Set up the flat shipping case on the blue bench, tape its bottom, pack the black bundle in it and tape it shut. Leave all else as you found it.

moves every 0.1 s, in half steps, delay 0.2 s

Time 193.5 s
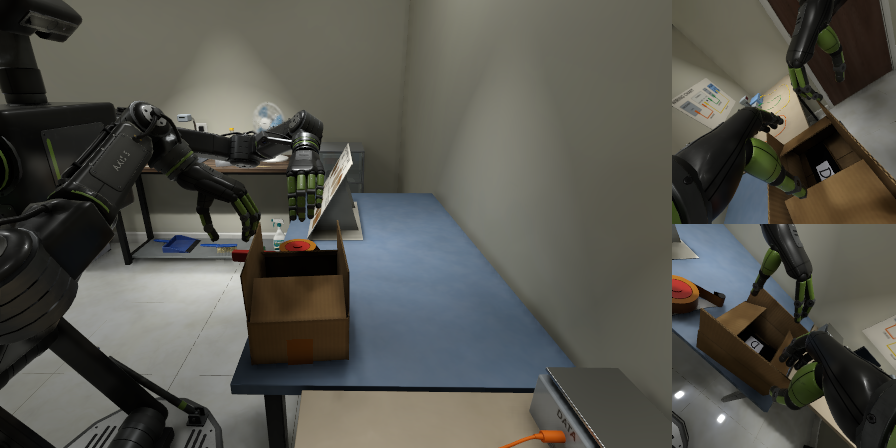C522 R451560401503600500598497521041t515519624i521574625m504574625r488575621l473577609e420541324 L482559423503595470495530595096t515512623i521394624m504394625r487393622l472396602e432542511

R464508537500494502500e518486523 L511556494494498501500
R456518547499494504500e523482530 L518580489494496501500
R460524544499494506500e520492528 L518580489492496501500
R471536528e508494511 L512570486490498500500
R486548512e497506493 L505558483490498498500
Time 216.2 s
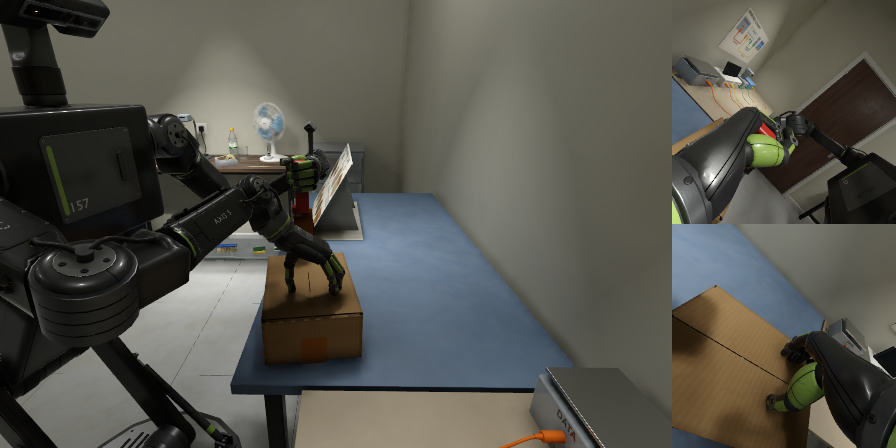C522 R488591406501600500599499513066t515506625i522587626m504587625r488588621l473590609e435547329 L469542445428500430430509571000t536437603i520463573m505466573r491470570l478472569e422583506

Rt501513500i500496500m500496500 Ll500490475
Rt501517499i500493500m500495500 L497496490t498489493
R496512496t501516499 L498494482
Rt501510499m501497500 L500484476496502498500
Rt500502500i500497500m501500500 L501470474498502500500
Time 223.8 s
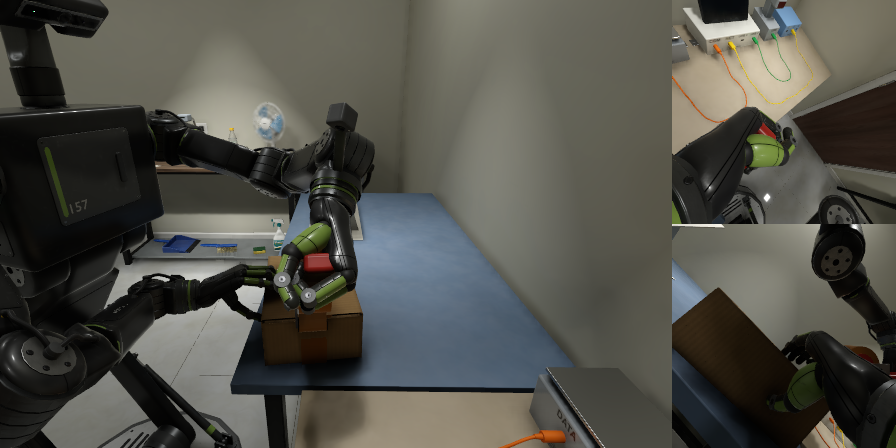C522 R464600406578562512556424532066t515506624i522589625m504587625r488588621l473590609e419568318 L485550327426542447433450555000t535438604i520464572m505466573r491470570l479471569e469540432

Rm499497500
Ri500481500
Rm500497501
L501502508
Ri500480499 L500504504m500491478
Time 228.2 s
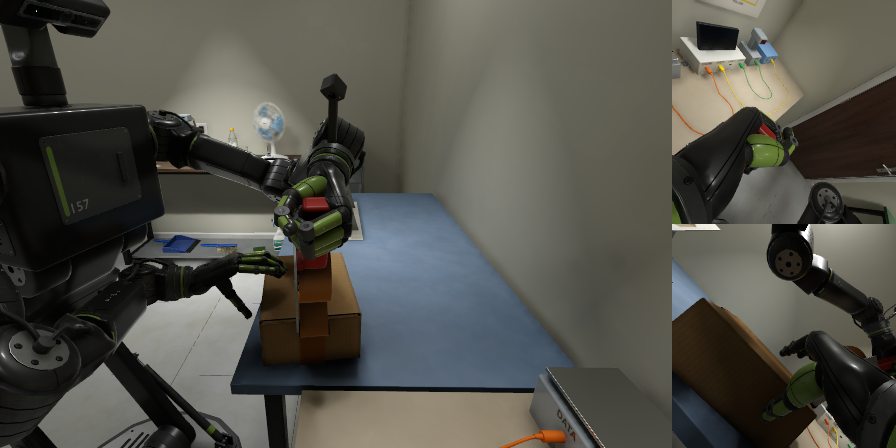C522 R462590403576564511558426534096t515488623i522591628m504606625r488604622l472603603e419561312 L484531339428529437431470566000t536437603i520464572m506466572r491470570l478472569e472546449

R507480449492492501500i500507498 L483476604498502498500e495514591
R511486453492492501500 L483488608498502498500e487518592
R511488455492492501500 L483490610l500490475e483514590
R513486452490492501500 L483490610500502498500e477514591
R513488450490492501500 L483490608498504498500e471514589
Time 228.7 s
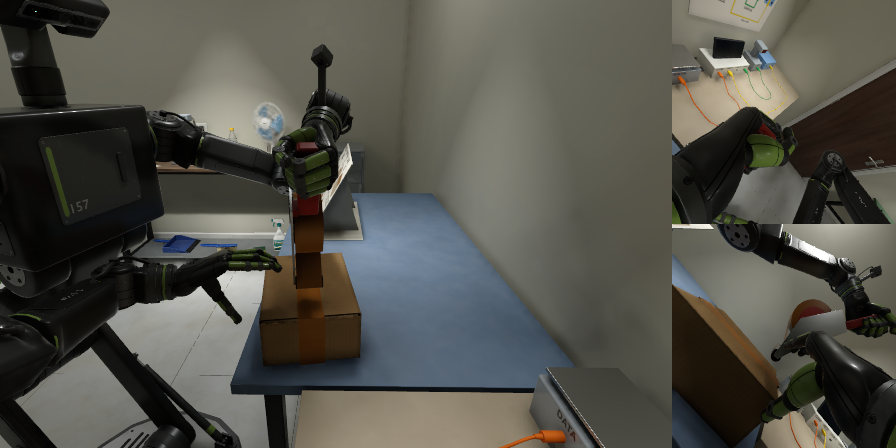C522 R463584388575565511557428540096t515488623i521605624m504606625r488607621l472604602e412547297 L480523367429526435430474567000t536437603i520464572m506466572r491470570l478472569e470550474

R513486450492492501500 L483490608498504498500m499491478e466510584
R513486448492492501500 L483492608500502500500e460508584
R514486444490490503500 L483492608500502500500e454506585
R514486444488490503500 L483492606498502498500e448502584
R516486442488490501500 L483494608498504498500r499490477e444498580
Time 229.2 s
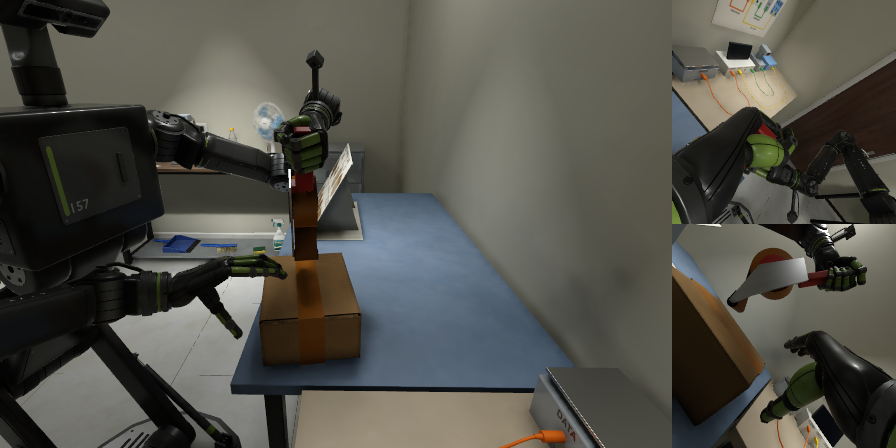C522 R467581374573567511554433551096t515488623i521605624m504606625r488607621l472604602e401534285 L476521396429523434430477568000t536437603i520464572m505466572r491470569l479472569e459553498

R514486444490490501500 L483494608498504498500e439496575
R514486442490492501500 L483494608498502498500e437494569
R514486442490490501500 L483492608498502500500e434488565
R516486442490490501500 L483492608498504500500e434486559
R515486446490492501500 L486492600e440490546
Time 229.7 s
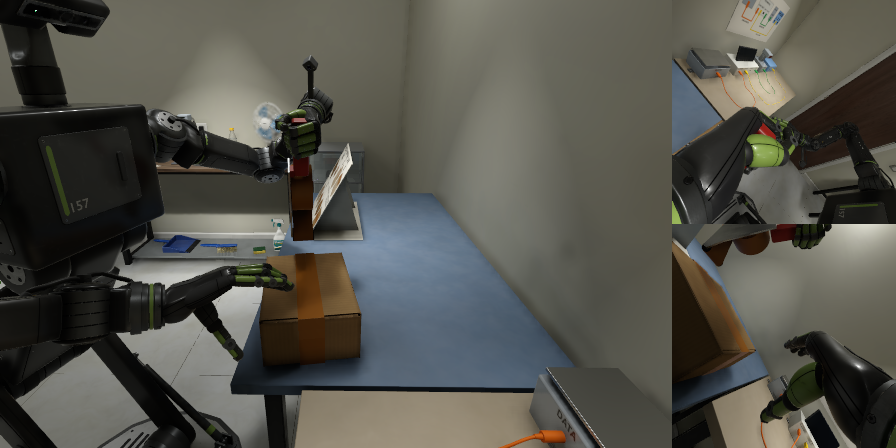C522 R472579359571570510550440563096t515488623i521605624m504606625r488607621l472604602e387525279 L472519426429520433430482569000t536437603i520464572m505466572r491470569l479472569e442552518

R507492467 L490496561500502498500e466496524
R501496488498498500500 L496498521502502498500e489496509
Le500498502
hold
hold
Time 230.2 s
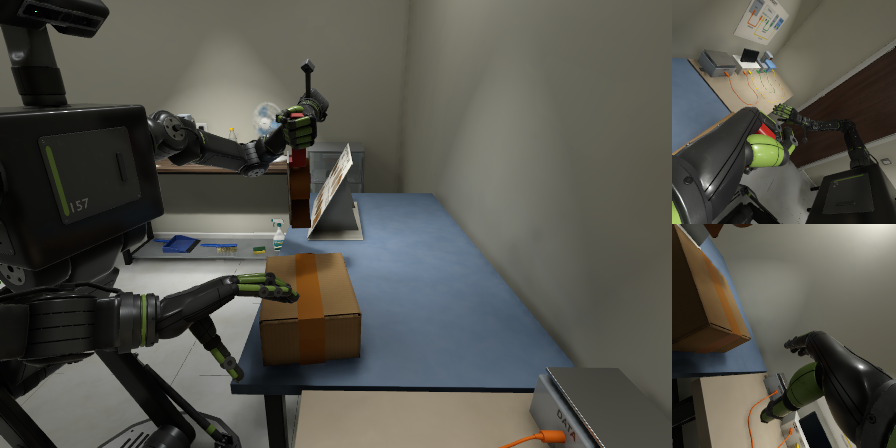C522 R474577350570571510547445569096t515488623i521605624m504606625r488607621l472604602e382524277 L469518443428519433430484570000t536437603i520464572m505466572r491470569l479472569e434550524

hold
L494496501
R496498502 L494496501
hold
R498498500
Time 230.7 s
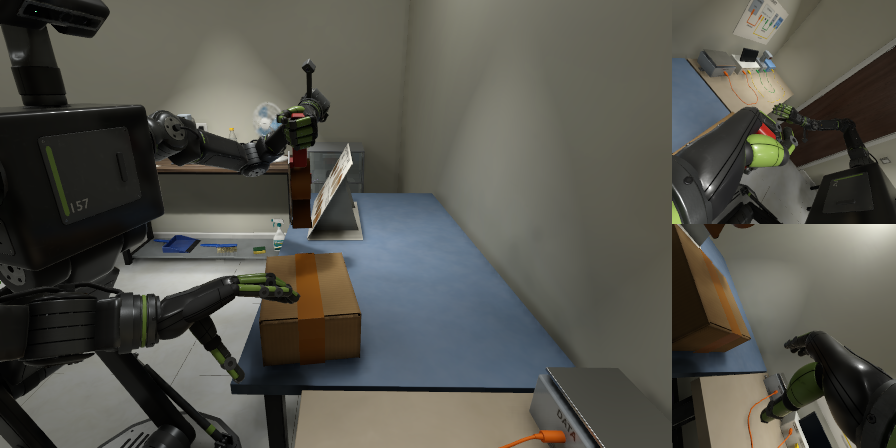C522 R474577350570571510547444569096t515488623i521605624m504606625r488607621l472604602e382523277 L469518443428519433431484570000t536437603i520464572m505466572r491470569l479472569e434550524

hold
hold
L477528512500506478500
L457560529498512456500
L449574535495514448500i501492479
L449572535497516448500
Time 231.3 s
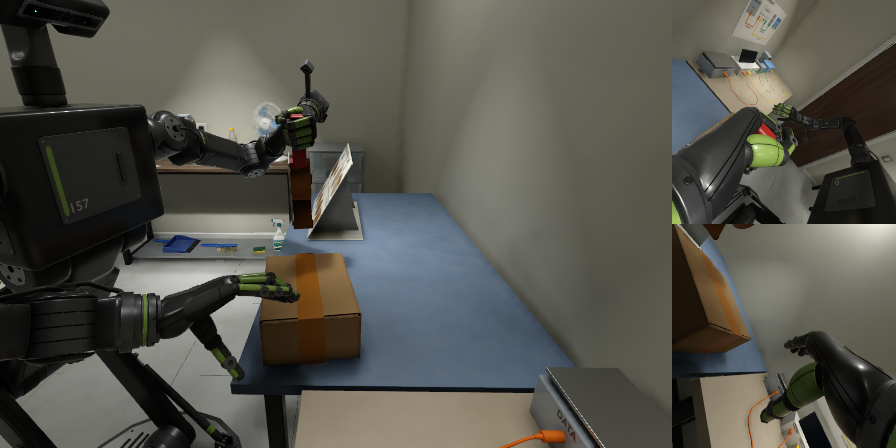C522 R474577350570571510547444569096t515488623i521605624m504606625r488607621l472604602e382523277 L467523445429525435431492572000t536437603i520464572m505466572r491470569l479472569e429557523

L451572533497516448500
L451572533496516446500
R498498498 L449572533496516446500e438562468
L449572533497516448500e424538488
L451578531497516450500i500492479e412516505
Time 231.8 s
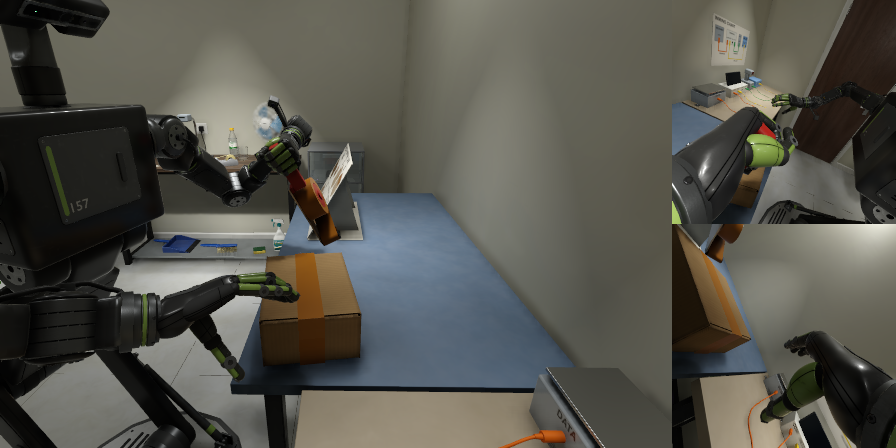C522 R474577350570571510547444569096t515488623i521605624m504606625r488607621l472604602e382523277 L454545455440553440445527579000t536437603i520464572m505466572r491470569l479472569e414578514

L453582529497516452500e404504510
L457586529497514454500e404494508
L462588526498512458500e408486509
L464590524498512460500e414482509
L462592524496512458500e420474506
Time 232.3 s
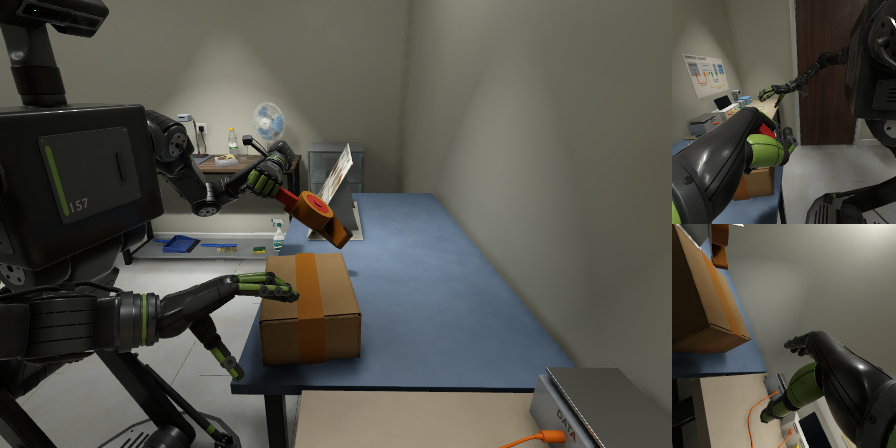C522 R474577350570571510547444569096t515488623i521605624m504606625r488607621l472604602e382523277 L442570464460572443470549582000t536437603i520464572m505466572r491470569l479472569e388579515

L462592526496512458500e428472503
L464594526496510458500e441488490
L464594526496510456500e448492487
L466592524498510458500e458498482
L472586519499508466500e474502483
